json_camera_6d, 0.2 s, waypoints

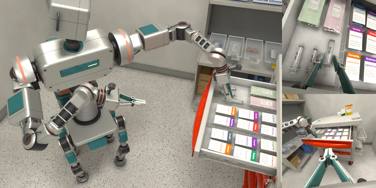R 4 43 1297, 94 17 29, 11 68 -73, 0. L 495 16 1564, 38 81 45, -32 57 -75, 34. Camera 1993, -3 -73 -69
{"right": {"position": [0.004, 0.043, 1.297], "rotation": [0.320, -0.715, -0.621, 0.106, 0.679, -0.727], "gripper": 0.000}, "left": {"position": [0.495, 0.016, 1.564], "rotation": [0.866, -0.140, -0.480, -0.324, 0.575, -0.751], "gripper": 0.034}}

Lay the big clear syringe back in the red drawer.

{"right": {"position": [0.004, 0.042, 1.297], "rotation": [0.320, -0.716, -0.621, 0.106, 0.678, -0.727], "gripper": 0.000}, "left": {"position": [0.479, -0.018, 1.544], "rotation": [0.866, -0.139, -0.481, -0.324, 0.576, -0.751], "gripper": 0.034}}
